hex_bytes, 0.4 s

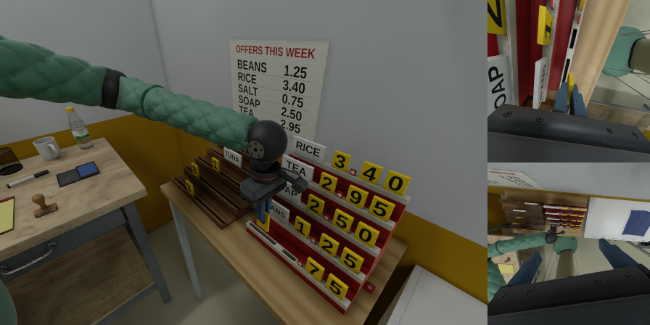R 211 -204 403, 0 100 0, 86 0 -51, 110. L 38 409 402, -1 100 0, -75 0 -66, 7. Camera 474, -1 53 85, 100 3 0

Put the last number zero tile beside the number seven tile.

7FF805801800800800000B837A191C800800800FFF
